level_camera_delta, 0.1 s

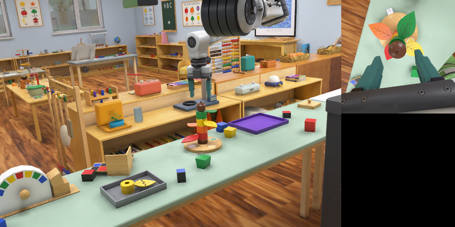R 104 328 1381, 1 100 3, 94 0 -34, 62. Base. Camera 1368, -2 28 96, 100 7 0

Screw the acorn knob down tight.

R501476488513493496513 B500500500
